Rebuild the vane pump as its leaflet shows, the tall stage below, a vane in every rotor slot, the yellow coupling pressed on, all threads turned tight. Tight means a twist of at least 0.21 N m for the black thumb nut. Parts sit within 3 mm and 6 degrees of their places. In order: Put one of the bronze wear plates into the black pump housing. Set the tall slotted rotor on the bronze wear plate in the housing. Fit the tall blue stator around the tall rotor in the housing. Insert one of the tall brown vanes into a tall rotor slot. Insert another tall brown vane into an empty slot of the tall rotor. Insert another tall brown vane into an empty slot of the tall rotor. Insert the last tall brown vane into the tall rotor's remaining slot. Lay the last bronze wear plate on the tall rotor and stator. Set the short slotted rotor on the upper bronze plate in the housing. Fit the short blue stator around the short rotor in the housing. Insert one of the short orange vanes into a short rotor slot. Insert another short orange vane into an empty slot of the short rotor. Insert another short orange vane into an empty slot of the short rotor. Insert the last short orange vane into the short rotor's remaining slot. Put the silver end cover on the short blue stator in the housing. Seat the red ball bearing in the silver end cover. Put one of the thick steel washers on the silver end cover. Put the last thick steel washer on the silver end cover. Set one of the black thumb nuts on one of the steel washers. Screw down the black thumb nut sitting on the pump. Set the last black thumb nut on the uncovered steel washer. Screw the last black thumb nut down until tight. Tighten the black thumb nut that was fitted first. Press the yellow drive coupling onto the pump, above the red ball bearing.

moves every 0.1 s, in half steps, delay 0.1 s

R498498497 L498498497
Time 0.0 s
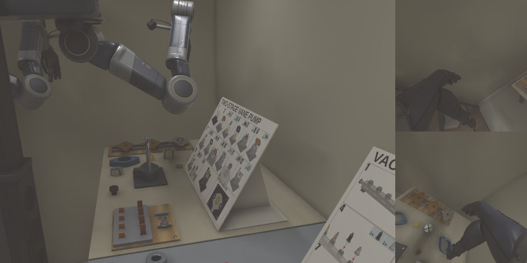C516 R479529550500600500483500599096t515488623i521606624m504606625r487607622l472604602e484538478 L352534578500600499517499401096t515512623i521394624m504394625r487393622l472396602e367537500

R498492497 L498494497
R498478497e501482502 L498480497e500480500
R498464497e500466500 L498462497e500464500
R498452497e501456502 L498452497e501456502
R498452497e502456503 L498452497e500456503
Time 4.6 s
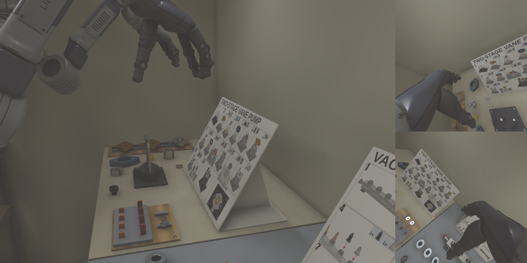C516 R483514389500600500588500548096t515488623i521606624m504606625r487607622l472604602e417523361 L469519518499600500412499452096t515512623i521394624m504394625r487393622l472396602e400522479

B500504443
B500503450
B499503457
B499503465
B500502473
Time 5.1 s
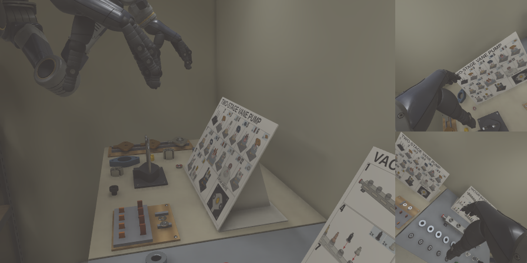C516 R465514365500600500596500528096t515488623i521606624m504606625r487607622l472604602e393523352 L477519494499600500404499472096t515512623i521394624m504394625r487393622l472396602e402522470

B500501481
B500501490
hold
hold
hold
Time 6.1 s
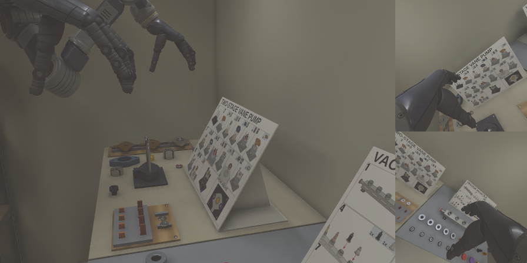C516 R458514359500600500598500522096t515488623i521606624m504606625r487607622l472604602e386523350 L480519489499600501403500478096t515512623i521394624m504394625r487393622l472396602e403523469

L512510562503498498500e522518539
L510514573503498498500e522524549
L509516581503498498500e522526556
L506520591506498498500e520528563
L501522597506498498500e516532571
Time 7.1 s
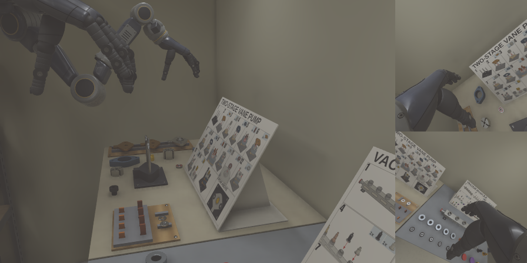C516 R458514359500600500598500522096t515488623i521606624m504606625r487607622l472604602e386523350 L482531536501600510403503475096t515512623i521394624m504394625r487393622l472396602e411537503

L455540605e471532577
L447542598500500503500e462532572
L441542591501502504500e457530566
L435542583500502503500e451528558
L432542572497500502500e448526547
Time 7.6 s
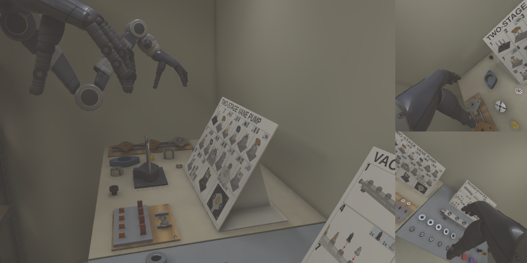C516 R458514359500600500598500522096t515488623i521606624m504606625r487607622l472604602e386523350 L469542565498599512403501476096t515512623i521394624m504394625r487393622l472396602e402547524

L432540562494502502500e446522538
L432538552494502502500e447520530
L434536543494500499500e449518522
L438532535494500499500e451516515
L442526527494502499500e457512510
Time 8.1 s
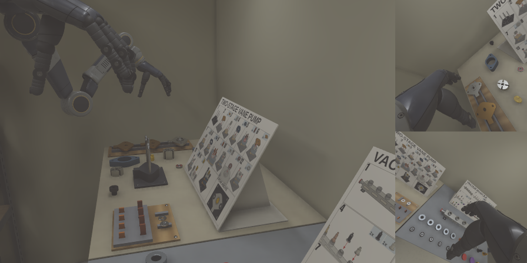C516 R458514359500600500598500522096t515488623i521606624m504606625r487607622l472604602e386523350 L451554581497600507403499477096t515512623i521394624m504394625r487393622l472396602e387553534

L449524519493502498500e462510504
L455520514493500498500e468510501
L463516511495500496500e473508501
L470512507496500498500e479506499
L478508504496500498500e484502499
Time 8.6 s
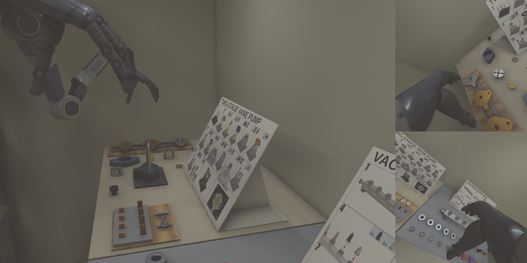C516 R458514359500600500598500522096t515488623i521606624m504606625r487607622l472604602e386523350 L438560586499600502403500478096t515512623i521394624m504394625r487393622l472396602e376556535

L485506504
L491504502
hold
hold
L468532494503500500500t500499500i500501500m500501500r500502500l500501501
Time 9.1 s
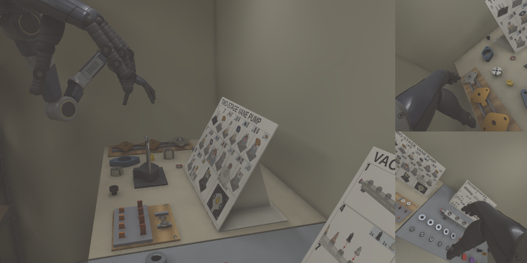C516 R458514359500600500598500522096t515488623i521606624m504606625r487607622l472604602e386523350 L435562586500600500403500478096t515512623i521394624m504394625r487393622l472396602e374557534

L437564487506502501500t500495502i500503501r500503500l500502501
L428576485506502501500t500498501i500502501m500503500
L433578485506502501500t500498501i500502501m500503500r500502500l500501501
L446586488506502501500
L458592492504500502500
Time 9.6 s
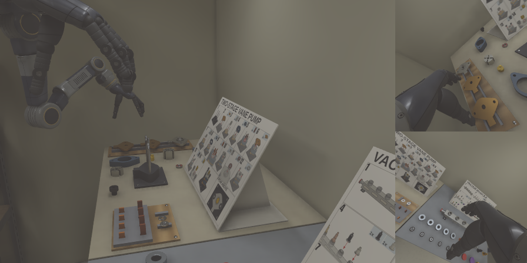C516 R458514359500600500598500522096t515488623i521606624m504606625r487607622l472604602e386523350 L421577583499600504402500479096t515509624i521397625m504396625r488396622l472397603e361560519

L476598495
L490596500
L496560501
L498518501502500499500
hold
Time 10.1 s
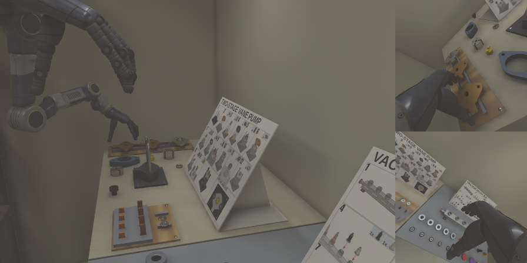C516 R458514359500600500598500522096t515488623i521606624m504606625r487607622l472604602e386523350 L415601582498600506402499479096t515508624i521398625m504397625r488397622l472399604e355560509

hold
hold
hold
L497518502
L497534502500502500500
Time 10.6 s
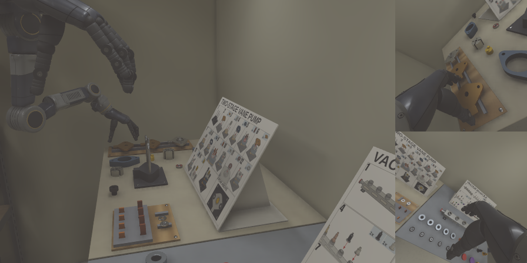C516 R458514359500600500598500522096t515488623i521606624m504606625r487607622l472604602e386523350 L415601582499600507402500480096t515508624i521398625m504397625r488397622l472399604e354560509

L496536501
L496528501
L496514501
L498504501
hold
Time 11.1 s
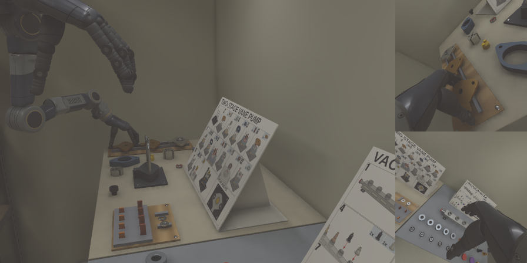C516 R458514359500600500598500522096t515488623i521606624m504606625r487607622l472604602e386523350 L415609582499600507402500481096t515508624i521398625m504397625r488397622l472399604e354559509

hold
Lt500496500i500502500m500504500r500504500l500504502
Lt500488500i500510500m500512500r500512500l500509504
Li500511500m500512500r500512500l500504502
Lt500498500i500506500m500501500r500505500l500504502
Lt500488502i500505501m500503500l500499499
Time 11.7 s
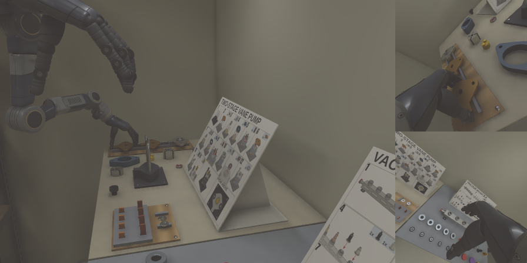C516 R458514359500600500598500522096t515488623i521606624m504606625r487607622l472604602e386523350 L415609582499600507402500481083t515503625i521404625m504404625r488407622l472407608e354560509

Lt501466502i499514502m500507500
Lt502450498i499522502m500512500
Lt502453497i499524501m500514499
Lt502455495i499528500m501518499r500501500l500501501
Li499530500r500502500
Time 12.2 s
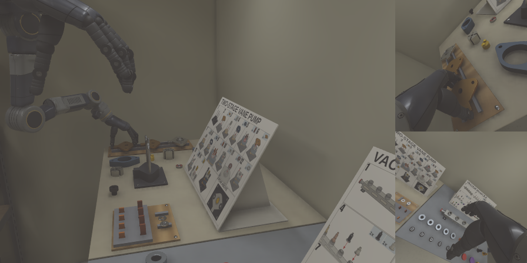C516 R458514359500600500598500522096t515488623i521606624m504606625r487607622l472604602e386523350 L415609582498600507402500480080t515498626i521402626m503402625r488407622l472406607e354559509

Li499529500
L498496501
L498476501
L502454496
L522440473
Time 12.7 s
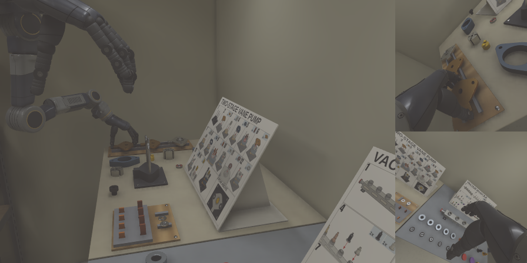C516 R458514360500600500598500522096t515488623i521606624m504606625r487607622l472604602e386523350 L415606582498600507402500480080t515499626i521403626m504403625r488408622l472407608e354560509

L543434444
L553432432
L555434430
L553436432
L552436430
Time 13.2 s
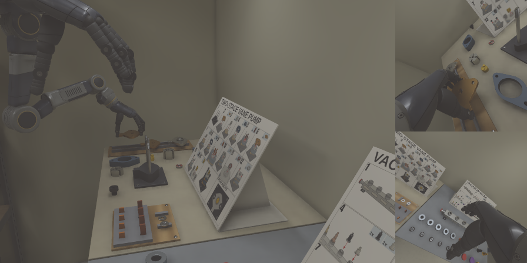C516 R458514359500600500598500522096t515488623i521606624m504606625r487607622l472604602e386523350 L427590568498600507402500480080t516499626i521403626m504403625r488408622l472407608e351559508

L550440427
L547444424497500500500
L544450416
L540456411
L534462406500502500500
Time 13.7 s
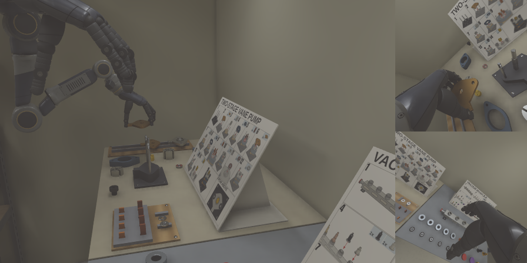C516 R458514359500600500598500522096t515488623i521606624m504606625r487607622l472604602e386523350 L441574546498600507402500480080t516499626i521403626m504403625r488408622l472407608e353560514

L529470403
L522478400
L518486398
L514496403497500500500
L512508417
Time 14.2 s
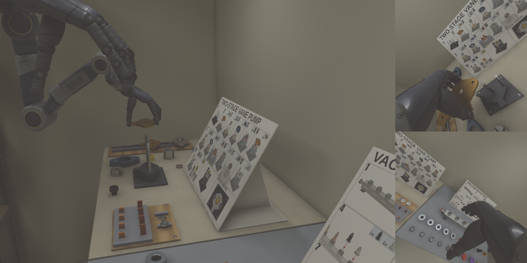C516 R458514359500600500598500522096t515488623i521606624m504606625r487607622l472604602e386523350 L450567518498600507402500481080t516499626i521403626m504403625r488408622l472407608e361560520

L508528451
L499542483t501456495
L496530498
hold
hold
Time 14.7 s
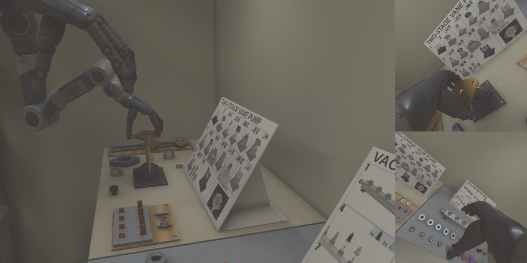C516 R458514359500600500598500522096t515488623i521606624m504606625r487607622l472604602e386523350 L452575506498600507402500481080t515499626i521404626m504403625r488408622l472407608e361560520

hold
hold
hold
L497496502
L495496504
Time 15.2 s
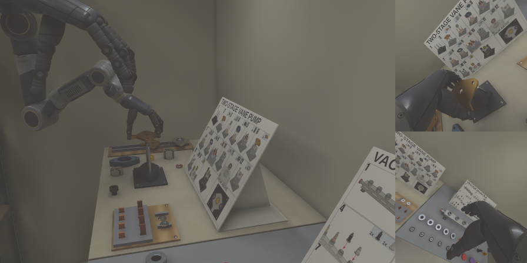C516 R458514359500600500598500522096t515488623i521606624m504606625r487607622l472604602e386523350 L452575506498600506402500481080t515499626i521404626m504403625r488408622l472407608e361560520

hold
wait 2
L497496502
L495498506
L496502508
L498504507
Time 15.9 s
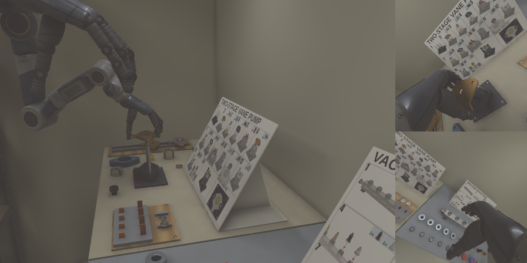C516 R458514359500600500598500522096t515488623i521606624m504606625r487607622l472604602e386523350 L451575507498600506402500481080t515499626i521404626m504403625r488408622l472407608e360560520

L496506505
L497506502
L497506502
L497506502
L497508502
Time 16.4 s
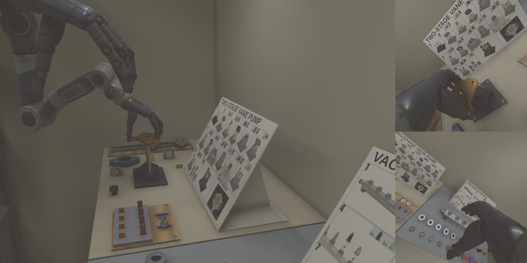C516 R458514359500600500598500522096t515488623i521606624m504606625r487607622l472604602e386523350 L451577508499600506402500481080t515499626i522404626m504403625r488408622l472407608e358560520

L497510502
L497506502
Lt500456495i498529500m502518499
hold
hold
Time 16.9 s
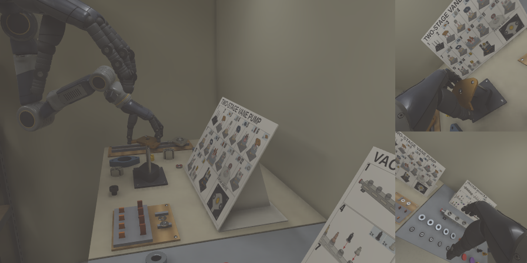C516 R459514359500600500598500522096t515488623i521606624m504606625r487607622l472604602e386523350 L451579507498600506402500481080t516499626i522403626m504403625r488408622l472407608e357560519

L497520502
L497544502
L494554502
L495552504
L497544502
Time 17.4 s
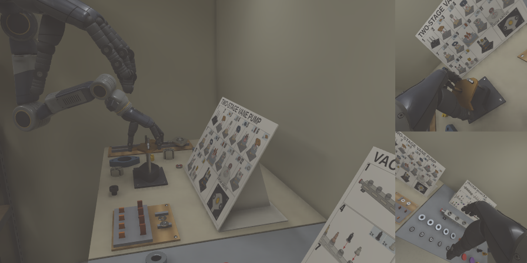C516 R458514359500600500598500522096t515488623i521606624m504606625r487607622l472604602e386523350 L451587507498600506402500481080t516499626i521403626m505403626r488409622l472407608e354560518

L497534502
L495518504
hold
hold
hold
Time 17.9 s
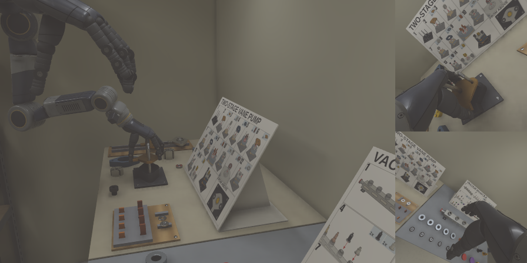C516 R458514359500600500598500522096t515488623i521606624m504606625r487607622l472604602e386523350 L451595507499600506402500481080t516498626i521403626m505403626r488409622l472407608e351560517

Lt499465498i498524501m501514499
Lt498475499i498519501m501511499
Lt498485501i498514502m501509500
Lt497492501i498510502m501507500
Lt497495500i498509501m501506500
Lt498497500i498507501m501505500
Lt498498500i498506501m500504500
Lt498499501i499505501
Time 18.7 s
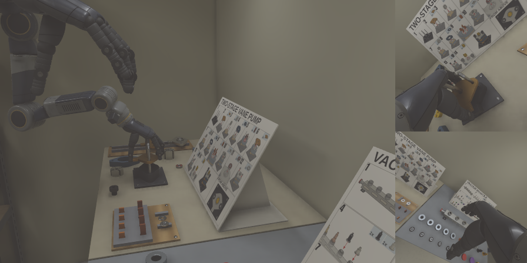C516 R459514359500600500598500522096t515488623i521606624m504606625r487607622l472604602e386523350 L452595508499600506402500481083t515501625i521403626m505403626r488409622l472407608e351560517

Lt499500500i499504500
L494502499t501501500i501502500m499502500
L494502499t501502499i500501500
Lt501502499i500501500
Lt500502499m500501500
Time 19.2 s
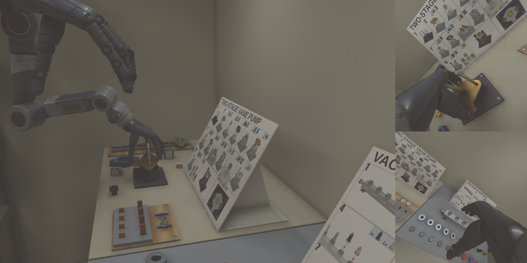C516 R458514359500600500598500522096t515488623i521606624m504606625r487607622l472604602e386523350 L451595508499600507402500481082t515501626i521403626m504404625r488409622l472407608e351560518

hold
Lt500497500i500504500m500505500r500501500l500501500
hold
Lt500497500i500504500
Lt500506500i500493500m500491500r500490500l500492497
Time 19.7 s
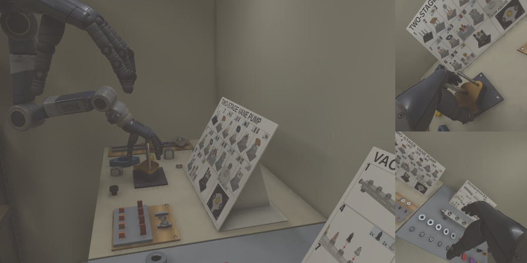C516 R458514359500600500598500522096t515488623i521606624m504606625r487607622l472604602e386523350 L451595508499600506402500481077t515500625i521407626m504409625r488409622l472409608e351560517

Lt500509499m500488500r500489500l500492497
Lr500490500l500492497
Li500496500l500496498
hold
hold
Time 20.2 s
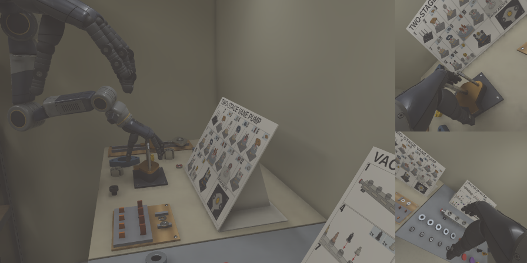C516 R458514359500600500598500522096t515488623i521606624m504606625r487607622l472604602e386523350 L451595508499600506402500481094t515508624i521399625m504398626r487398622l472400605e351560518

L497466502
L497434502
L498422501
L498424501
L498424501
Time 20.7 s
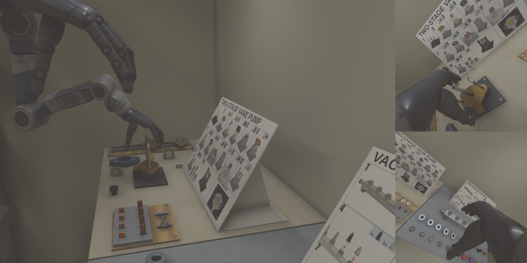C516 R458514359500600500598500522096t515488623i521606624m504606625r487607622l472604602e386523350 L451584508499600506402500481095t515509624i521398625m504398626r487397622l472398604e355560519

L497430502
L497456502
hold
hold
hold
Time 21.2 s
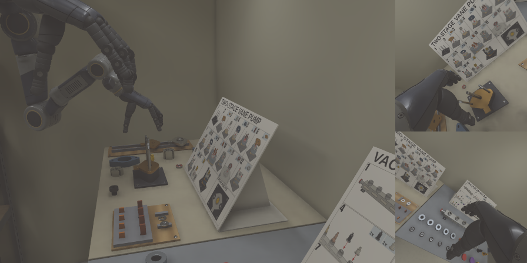C516 R458514359500600500598500522096t515488623i521606624m504606625r487607622l472604602e386523350 L451570508499600506402500481095t515509624i521398625m504398625r487397622l472398604e363560521

hold
hold
hold
L500500503
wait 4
Lt500501500i501499500m500499500r500507500l500501501
Lt500502500i502498500m501498500r500537494l502520506
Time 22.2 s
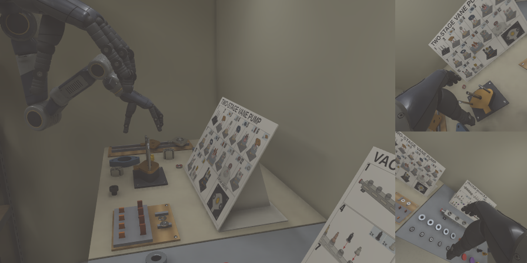C516 R458514359500600500598500522096t515488623i521606624m504606625r487607622l472604602e386523350 L451570508499600506402500481095t515509624i521398625m504398625r487397622l472398604e363560521

Lt500503499i503497499m502496500r501556472l505550497
Lr503550449l507560470
Lr501525456l505538452
Lr501505474l502512464
Ll500499483
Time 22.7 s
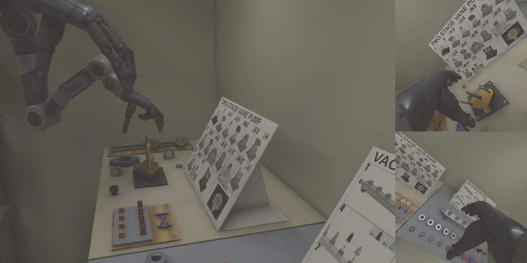C516 R458514359500600500598500522096t515488623i521606624m504606625r487607622l472604602e386523350 L451570508499600506402500481096t515512623i524394624m506394626r489460575l479462578e363560521

Lr500499496l501500496
Lr500500498l500500498
Ll500500498
hold
hold
Ll500499499
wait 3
L508522540499502498500t500496501i500504501
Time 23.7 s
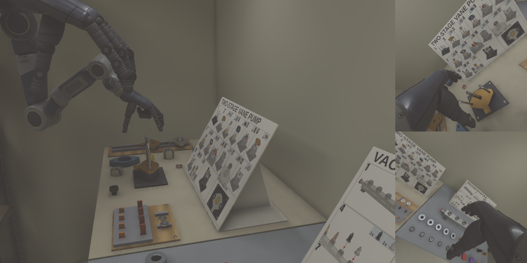C516 R458514359500600500598500522096t515488623i521606624m504606625r487607622l472604602e386523350 L451570508499600506402500481096t515512623i524394624m506394626r490460566l478461559e363560521

L521544577497502500500t500492501i500508501m500504499
L525552592i500508501m500504500
L526552593496502498500t500493501i500506500m500508500
L525552592t500494500i500505500
L526550591498500497500t500494500i500505500m500508500
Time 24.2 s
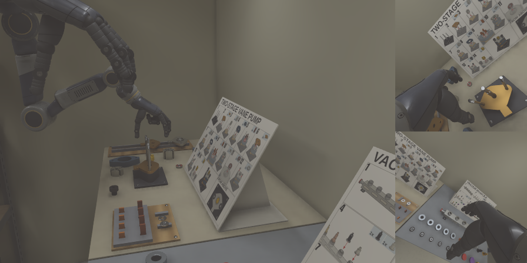C516 R458514359500600500598500522096t515488623i521606624m504606625r487607622l472604602e386523350 L457581526498600504402499482087t515504624i524404625m506399625r490460566l478461559e360560520

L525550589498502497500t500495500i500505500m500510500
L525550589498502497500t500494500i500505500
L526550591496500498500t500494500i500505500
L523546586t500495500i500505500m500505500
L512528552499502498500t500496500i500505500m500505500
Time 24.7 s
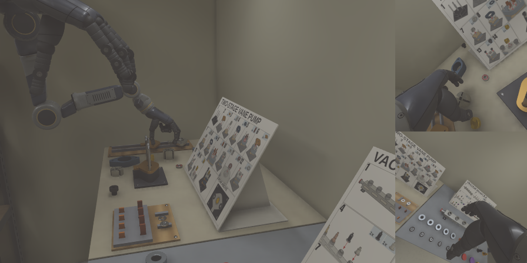C516 R458514359500600500598500522096t515488623i521606624m504606625r487607622l472604602e386523350 L465596551499600500401499484067t515494624i524412625m506411625r490460566l478461559e367559524

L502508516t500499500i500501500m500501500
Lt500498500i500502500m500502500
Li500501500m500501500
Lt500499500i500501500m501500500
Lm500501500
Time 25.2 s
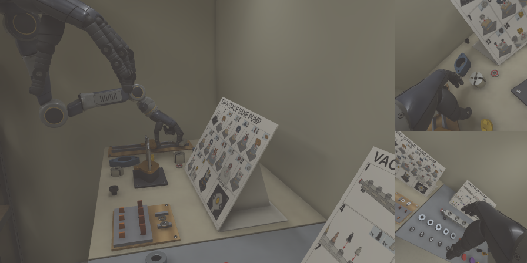C516 R458514359500600500598500522096t515488623i521606624m504606625r487607622l472604602e386523350 L467599557500600500401500485059t515490624i524416625m506416625r490460566l478461559e370559526

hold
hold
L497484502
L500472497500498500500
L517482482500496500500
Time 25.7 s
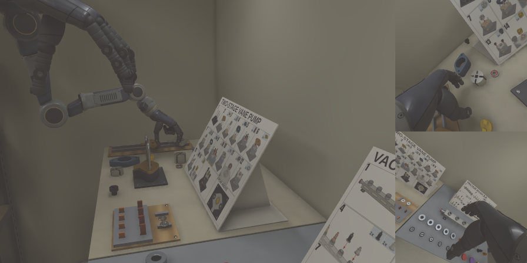C516 R458514359500600500598500522096t515488623i521606624m504606625r487607622l472604602e386523350 L467598557500600500401500485058t515490624i524416625m506417625r490460566l478461559e370559526

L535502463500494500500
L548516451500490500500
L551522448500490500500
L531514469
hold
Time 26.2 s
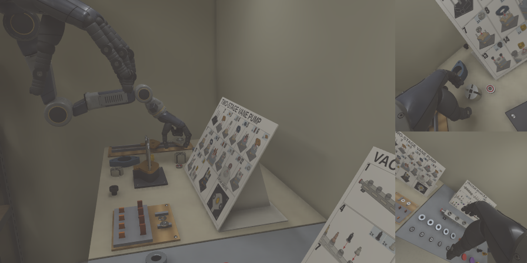C516 R458514359500600500598500522096t515488623i521606624m504606625r487607622l472604602e386523350 L477599547499600500403500478058t515490624i524416625m506417625r490460566l478461559e376558527

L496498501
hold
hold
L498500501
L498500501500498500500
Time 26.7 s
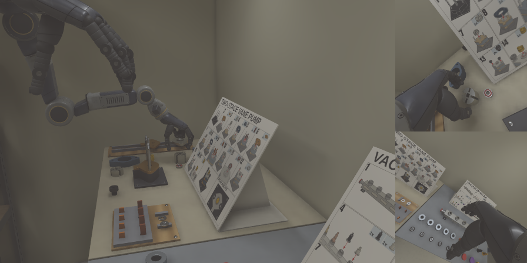C516 R458514359500600500598500522096t515488623i521606624m504606625r487607622l472604602e386523350 L478599546500600500403500477058t515490624i524416625m506417625r490460566l478461559e376558527

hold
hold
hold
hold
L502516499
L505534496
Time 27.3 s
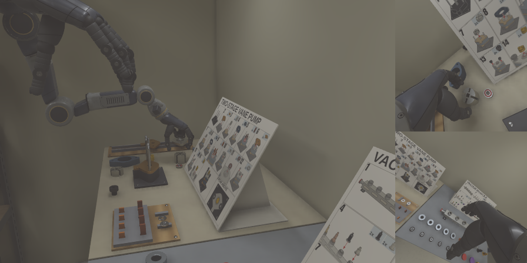C516 R458514359500600500598500522096t515488623i521606624m504606625r487607622l472604602e386523350 L478600546500600500403500476058t515490624i524416625m506417625r490460566l478461559e376558527

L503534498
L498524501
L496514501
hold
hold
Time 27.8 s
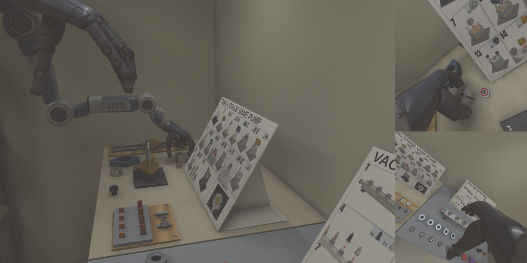C516 R458514359500600500598500522096t515488623i521606624m504606625r487607622l472604602e386523350 L479607545500600500403500477058t515490624i524416625m506417625r490460566l478461559e376558526

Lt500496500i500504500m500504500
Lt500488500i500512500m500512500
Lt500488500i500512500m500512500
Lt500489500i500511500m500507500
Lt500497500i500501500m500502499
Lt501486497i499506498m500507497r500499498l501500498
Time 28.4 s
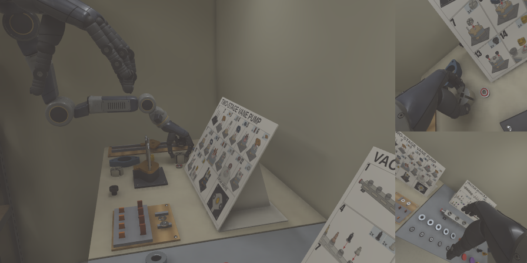C516 R458514359500600500598500522096t515488623i521606624m504606625r487607622l472604602e386523350 L479607545500600500403500477040t515482625i524426626m506426626r490460566l478461559e376558526

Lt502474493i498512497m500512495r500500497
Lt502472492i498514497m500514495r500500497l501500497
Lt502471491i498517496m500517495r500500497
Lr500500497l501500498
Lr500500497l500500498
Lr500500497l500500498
